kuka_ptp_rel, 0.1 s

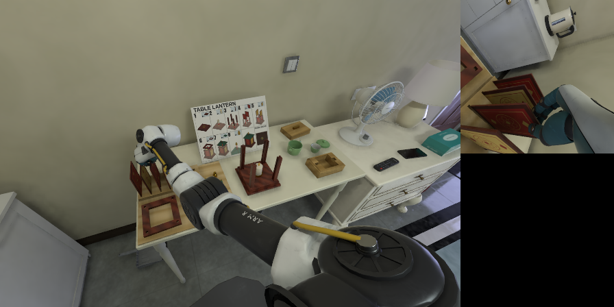R joints 54 -8 45 23 -62 -85, 715 -86 174, 48 -14 -87, 27 96 -1, 0, tips 15 40 125, 24 54 125, 7 54 125, -10 40 63, -20 36 58. Torso joints 445. Base. Head -34 43. Camera 62 -49 752, 60 -41 -69, -57 -82 0

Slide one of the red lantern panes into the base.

PTP_REL {A1 -0.20, A2 -0.78, A3 4.07, A4 -2.86, A5 -2.68, A6 4.09}
GRIP(0.4)
